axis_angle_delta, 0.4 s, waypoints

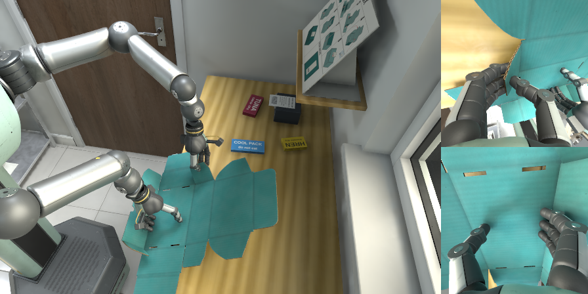R 578 87 832, 36 3 -93, -91 -20 -36, 88, tips 0 -54 145, 23 52 147, 0 52 147, -23 52 147. L 637 280 903, 14 -28 -95, -1 -96 28, 0, tips 0 0 140, 23 -13 146, 0 -15 146, -23 -18 145. Base. Camera 888 -353 1810, -17 63 -76, 96 27 1

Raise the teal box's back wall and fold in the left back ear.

right position: 0.6 0.0 -1.4; rotation: -0.12 0.99 -0.01 7.0; gripper: 8.6; thumb: 0.0 0.2 0.0; index: 0.0 -0.1 0.0; middle: 0.0 -0.1 0.0; ring: 0.0 0.3 0.1
left position: -0.6 -1.8 -0.9; rotation: 0.64 -0.52 0.57 14.2; thumb: 0.0 -1.4 -0.8; index: 0.0 1.3 -0.5; middle: 0.0 1.1 -0.4; ring: 0.0 0.8 -0.2
base: 0.0 0.0 0.0
